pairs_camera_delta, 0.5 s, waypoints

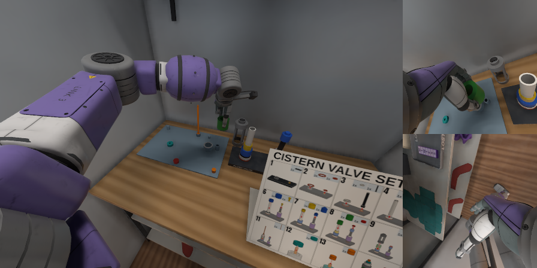R 122 589 325, -75 -30 59, 22 74 64, 96, tips 15 -12 123, 21 106 124, 4 106 125, -13 107 122. L 97 -58 592, 0 79 61, -4 61 -79, 45, tips 15 -16 125, 24 -76 125, 6 -76 125, -11 -43 56. Base. Head 35 37. Camera 1342, 0 -79 -61

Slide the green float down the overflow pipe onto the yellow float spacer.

R: position x=+0 y=+0 z=+0 thumb thumb_x=+0 thumb_y=+0 thumb_z=+0 index index_x=+0 index_y=+0 index_z=+0 middle middle_x=+0 middle_y=+0 middle_z=+0 ring ring_x=+0 ring_y=+0 ring_z=+0 | L: position x=+105 y=-1 z=-51 rotation rx=-0.4 ry=+3.4 rz=-5.1 grip=-14 thumb thumb_x=+0 thumb_y=-11 thumb_z=-1 index index_x=+0 index_y=+5 index_z=+0 middle middle_x=+0 middle_y=+6 middle_z=-1 ring ring_x=+0 ring_y=+0 ring_z=+0 | base forward=+0 left=+0 turn_left=+0.0
